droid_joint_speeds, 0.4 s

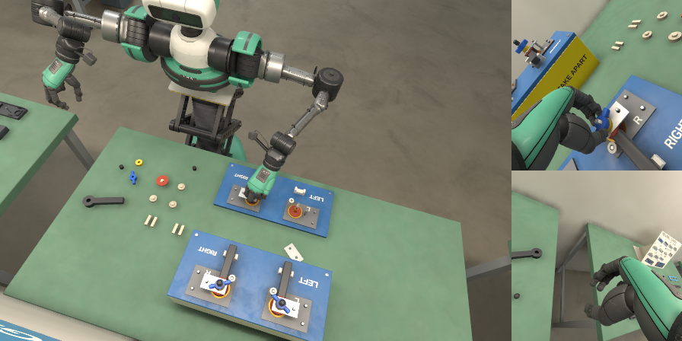R joints 141 69 -98 126 -98 102 -99, 438 -262 262, 1 0 -100, 86 -50 1, 29, tips 15 25 125, 24 69 126, 6 68 125, -10 40 66, -21 39 60. L joints 121 94 -110 116 88 -55 1, 477 369 75, 0 1 -100, -93 36 0, 14, tips 17 -32 124, 24 -64 126, 6 -57 124, -10 -40 59, -21 -40 53. Torso joints 206. Base. Camera 949 427 990, -52 -7 -85, -27 96 8

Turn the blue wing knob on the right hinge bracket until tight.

[0.00, 0.00, 0.00, 0.00, 0.00, 0.00, 0.00, 0.70, 0.000, 0.000, 0.000, 0.000, 0.000, 0.000, 0.000, 0.000, 0.000, 0.000, 0.000, 0.000, 0.000, 0.000, 0.000, -0.10, -0.24, 0.05, -0.52, 1.03, -0.28, -1.75, 1.00, 0.000, 0.000, 0.000, 0.000, 0.000, 0.000, 0.000, 0.000, 0.000, 0.000, -0.002, -0.004, -0.001, -0.003, -0.002, 0.000, 0.000, 0.000, 0.000]
